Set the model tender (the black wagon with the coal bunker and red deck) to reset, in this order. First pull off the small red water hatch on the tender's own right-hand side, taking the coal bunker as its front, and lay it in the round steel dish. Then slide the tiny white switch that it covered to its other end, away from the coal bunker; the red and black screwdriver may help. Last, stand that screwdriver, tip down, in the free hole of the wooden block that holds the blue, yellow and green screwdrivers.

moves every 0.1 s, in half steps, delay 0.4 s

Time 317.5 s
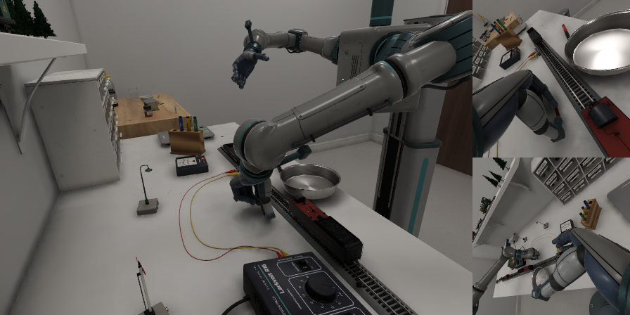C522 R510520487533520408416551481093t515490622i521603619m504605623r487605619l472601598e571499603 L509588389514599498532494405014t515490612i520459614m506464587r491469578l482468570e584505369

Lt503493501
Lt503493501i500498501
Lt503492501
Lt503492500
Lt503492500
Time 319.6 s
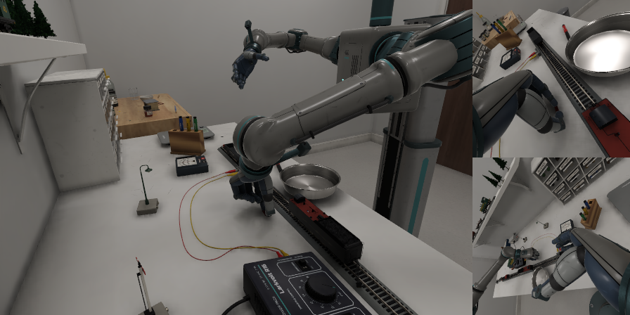C522 R510520487533520408416551481093t515490622i521603619m504605623r487605619l472601598e571499603 L509586389514599495532491406006t520481616i520455616m506464587r491469578l482468570e585505369

L500464514
L508448523
L520442533
L544458541
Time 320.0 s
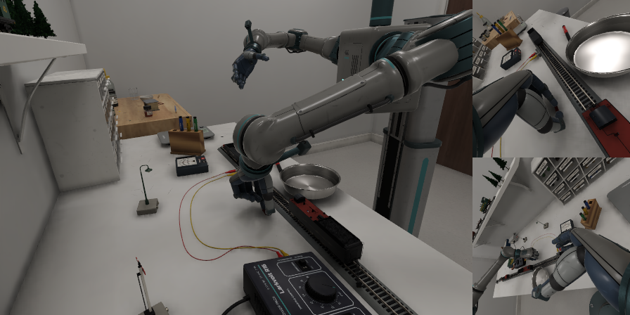C522 R510520487533520408416551481093t515490622i521603619m504605623r487605619l472601598e571499603 L509585389514599495532491406006t520481616i520455616m506464587r491469578l482468570e585504369

L565482550
L574494554
L574498552
L569500547
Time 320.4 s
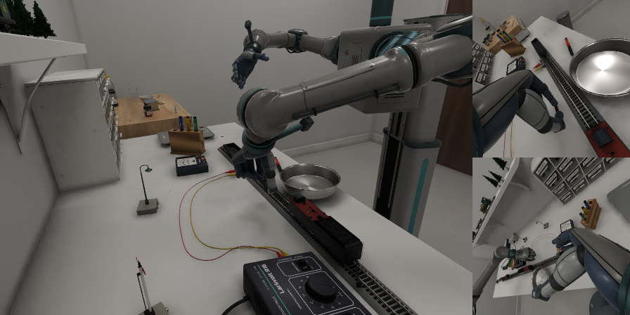C522 R510520487533520408416551481093t515490622i521603619m504605623r487605619l472601598e571499603 L514574396514599495532491406006t520481616i520455616m506464587r491469578l482468570e594506366

L562504544
L553512536
L539524526
L523534514
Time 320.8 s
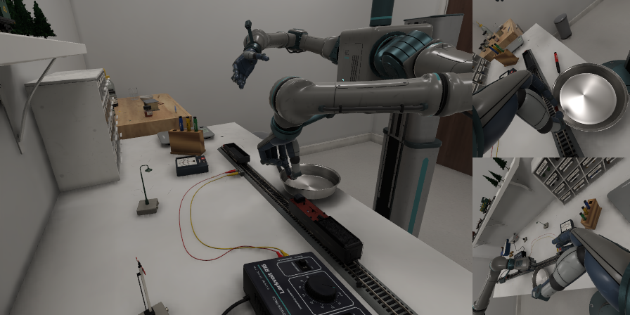C522 R510520487533520408416551481093t515490622i521603619m504605623r487605619l472601598e571499603 L529573407513599495532491406006t520481616i520455616m506464587r491469578l482468570e610525366

L509536507
L502534502
L498524498500500498500
L500514500
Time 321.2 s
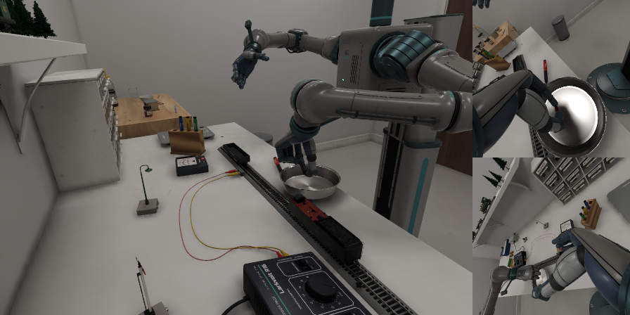C522 R510520487533520408416551481093t515490622i521603619m504605623r487605619l472601598e571499603 L538578413513599495532491406006t520481616i520455616m506464587r491469578l482468570e618532368

L500504500
hold
hold
hold
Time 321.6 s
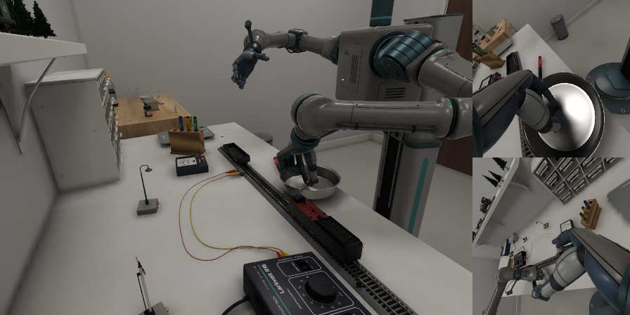C522 R510520487533520408416551481093t515490622i521603619m504605623r487605619l472601598e571499603 L538583414515599495532490406006t520481616i520455616m506464587r491469578l482468570e618532368

L500502500
L500504500
hold
L500500500
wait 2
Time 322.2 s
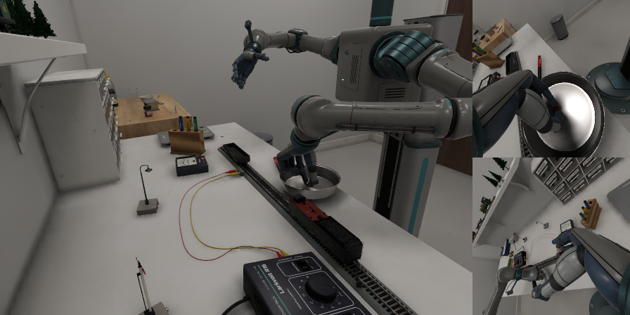C522 R510520487533520408416551481093t515490622i521603619m504605623r487605619l472601598e571499603 L538584414515599495532491406006t520481616i520455615m506464587r491469578l482468570e618532368

hold
hold
hold
Lt498504501i499482506
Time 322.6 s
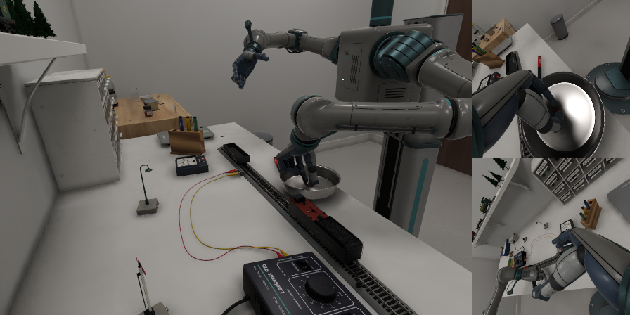C522 R510520487533520408416551481093t515490622i521603619m504605623r487605619l472601598e571499603 L538584414515599495532490406007t520481616i520455615m506464587r491469578l482468570e618532368

L500498500t495510498i495455506
L500496500
L500498500
L500500500500500500500t500497499i498483499
L498496500t501486498i500506497m500501497r500501496l501500498
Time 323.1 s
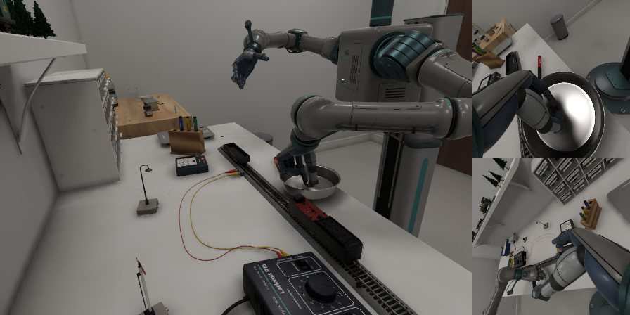C522 R510520487533520408416551481093t515490622i521603619m504605623r487605619l472601598e571499603 L538583414514599495532491406014t518485616i519447618m506464587r491469578l482468570e618532368

L500482500t502477496i502523494m500502496l501501496
L500468500t501480496i502523495m500502496r500501496l502501496
L500464500t499509498i499487497m500499502r500500502l500499502
L500464500t497518501i498482496m500499503r500499503l500499502
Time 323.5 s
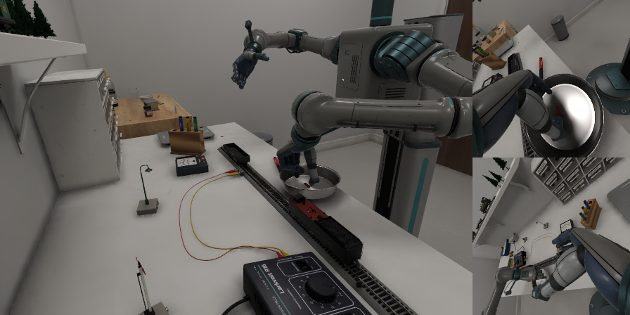C522 R510520487533520408416551482093t515490622i521603619m504605623r487605619l472601598e571499604 L538581414514599495532491406030t515486614i515419621m506464586r491469578l482468570e618532368

L500470500t498518501
L500480500t499508501i499493497m500499502l500499502
L500490500i500496499
hold
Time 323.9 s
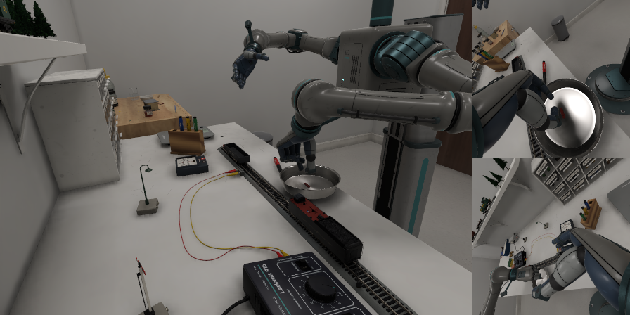C522 R510520487533520408416551481093t515490622i521603619m504605623r487605619l472601598e571499603 L538574414514599495532491406022t515481612i516423617m507464585r491469577l482468568e618531368

Lt500501500l500500501
Lt501501500
L500500502500502500500t502495494i501505493
L499500508499508504500t503488492i502512492
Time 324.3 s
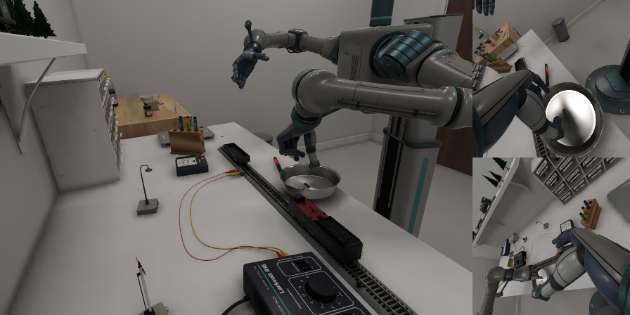C522 R510520487533520408416551481093t515490622i521603619m504605623r487605619l472601598e571499603 L538571414514599495532491406034t514489613i515416614m507464587r491468578l482468570e617531368

L498500514497516507500
L497498519498524511500t501490496i501510497
L496498523496530513500t500495498i500506499
L494498525496532513500t500496499i500506499
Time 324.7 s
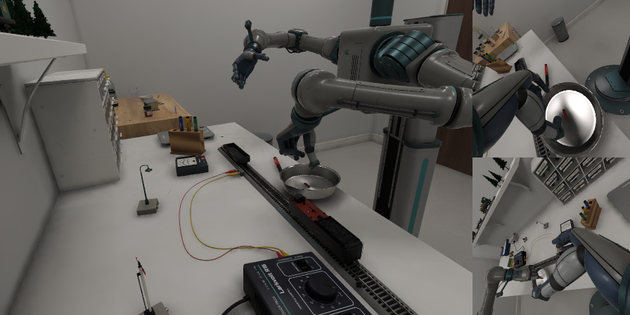C522 R510520487533520408416551481093t515490622i521603619m504605623r487605619l472601598e571499603 L538571414513599494529491405027t516484608i516421608m507463587r491468578l482468570e617531367

L495498527496534515500t500497500
L497496527494534515500i500502500
L497498527494532515500t500501500i500501500
L496498525496532515500t501499499i501504499m500501498r500501498l501500499
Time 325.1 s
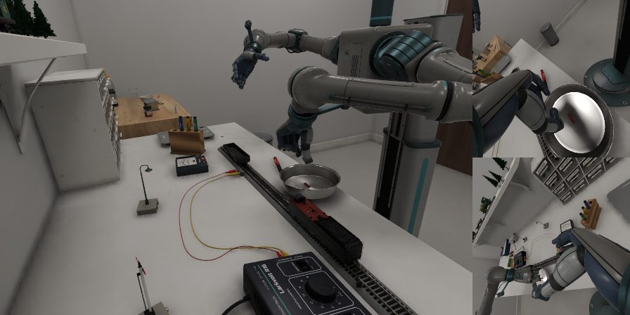C522 R510520487533520408416551481093t515490622i521603619m504605623r487605619l472601598e571499603 L537571419503599490510489401013t517475604i517431605m507463587r491468578l482468570e613527366

L494498525496534515500i500500499m499500500r500500499l500500501
L494498525496534513500t500497499i500503499m500501499r500501499l501500500
L496498525496532513500t500499501i500498501m500500501l500500501
L497498527496532515500t500500501
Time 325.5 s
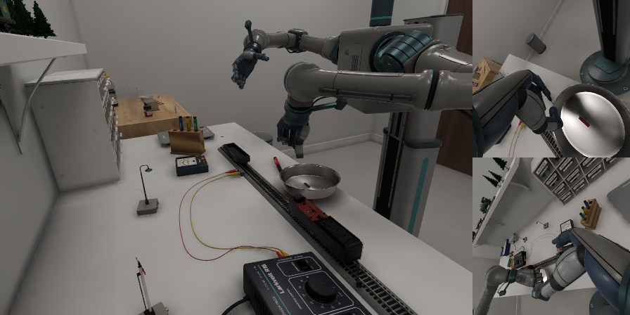C522 R510520487533520408416551481093t515490622i521603619m504605623r487605619l472601598e571499603 L536570424490599487489486402011t517474604i518433605m507463587r491468578l482468570e609523365

L496498525496534515500i500498501
L494500525495536509500
L493502528497536505500
L491506528498536498500
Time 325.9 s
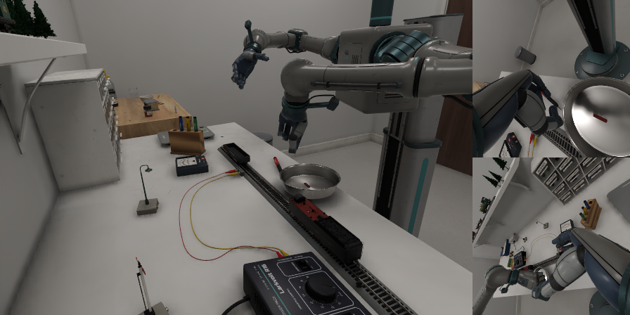C522 R510520487533520408416551481093t515490622i521603619m504605623r487605619l472601598e571499603 L534570430475596488463479409008t518471604i518434605m506464587r492469578l482468570e602514365

L490506526497534494500
L492508526496534490500
L492508526498534488500
L490510526498534486500
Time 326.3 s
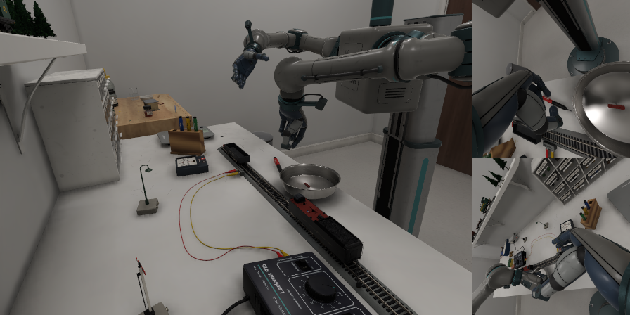C522 R510520487533520408416551481093t515490622i521603619m504605623r487605619l472601598e571499603 L532570436469595494441475423008t518472604i518433605m506464587r492469578l482468570e592502367

L490510526498534486500
L490510526498534488500
L490510526498534486500
L492510526496534487500
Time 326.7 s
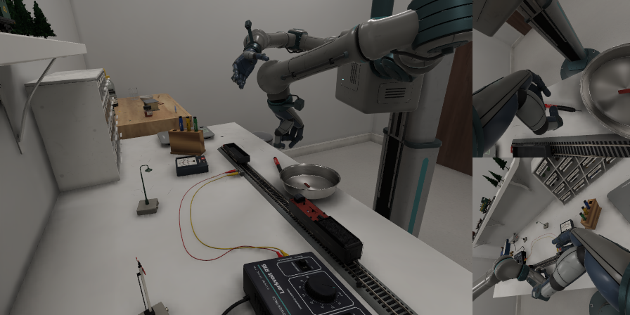C522 R510520487533520408416551482093t515490622i521603619m504605623r487605619l472601598e571499603 L531572442476597498421480442008t518472604i518433605m506464587r492469578l482468570e577492375

L493510528496534487500
L490510526498532488500
L490508524498530488500
L494508521496528490500
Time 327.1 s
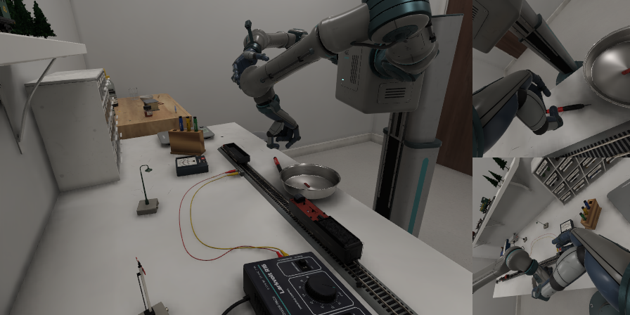C522 R510520487533520408416551482093t515490622i521603619m504605623r487605619l472601598e571499603 L529574448486599501407488465008t518472604i518433605m506464587r492469578l482468570e563488386

L495508519497524492500
L496506515499518492500
L496504511499514494500
L497502507
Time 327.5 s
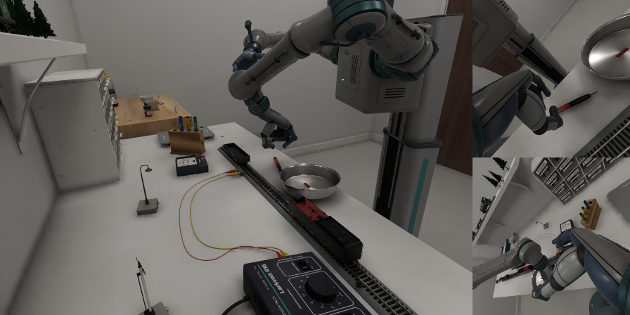C522 R510520487533520408416551482093t515490622i521603619m504605623r487605619l472601598e571499603 L528576453496600501401496488008t518472604i518433605m506464587r492469578l482468570e553488397

hold
hold
hold
L499516496
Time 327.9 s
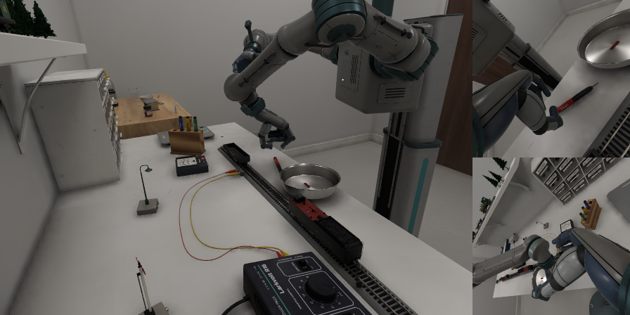C522 R510520487533520408416551482093t515490622i521603619m504605623r487605619l472601598e571499603 L527577455500600500400500498008t518472604i518433605m506464587r492469578l482468570e549488403

L501532492500498500500
L501538492
L501538492
L501530494
L501522496
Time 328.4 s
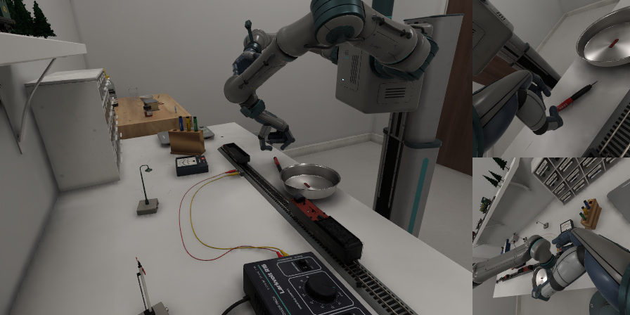C522 R510520487533520408416551481093t515490622i521603619m504605623r487605619l472601598e571499603 L527580455500600500400500498008t518472604i518433605m506464587r492469578l482468570e548489403

hold
hold
L500500500
hold
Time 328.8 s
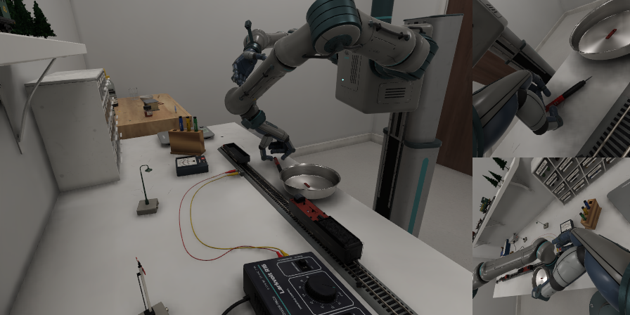C522 R510520487533520408416551481093t515490622i521603619m504605623r487605619l472601598e571499603 L527587454500600500400500497008t518472604i518433605m506464587r492469578l482468570e547493403

hold
L500504502500498498500
L500508502
L498508500
L500506500
L500506500
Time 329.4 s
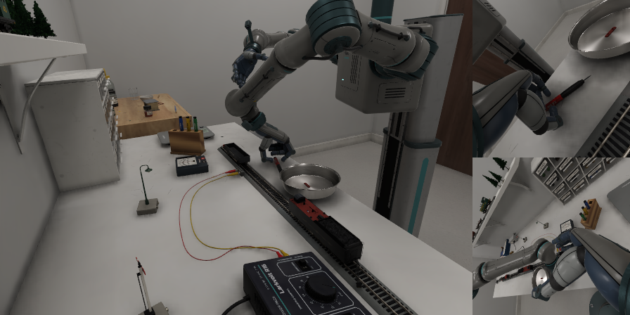C522 R510520487533520408416551481093t515490622i521603619m504605623r487605619l472601598e571499603 L527588453500600500400500497008t518472604i518433605m506464587r492469578l482468570e547494403

L500506500
L500506500
L500500500
Li499499501
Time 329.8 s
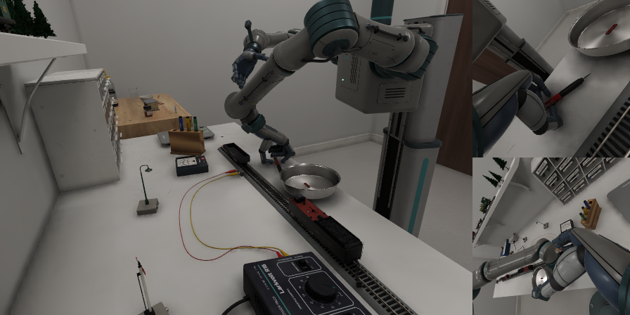C522 R510520487533520408416551481093t515490622i521603619m504605623r487605619l472601598e571499603 L527590454501600500400501497008t518472604i518433605m506464587r492469578l482468570e546495403

hold
hold
hold
hold
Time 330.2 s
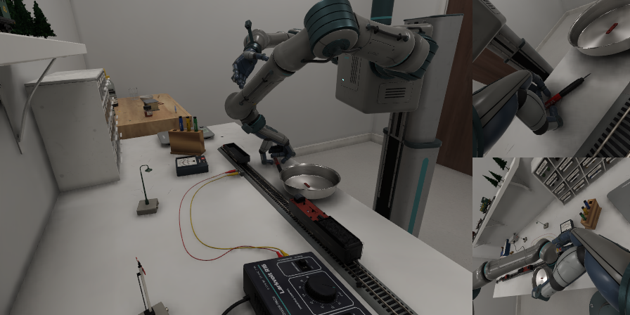C522 R510520487533520408416551481093t515490622i521603619m504605623r487605619l472601598e571499603 L527590454501600500400501497008t518472604i518433605m506464587r492469578l482468570e546495403

Lt500495500i501505500
L498502500
L498504500500500498500i501505499
Lt500498500i501505499
Li501505499
L500504500500500498500t500499500
Lt500497500i500505499
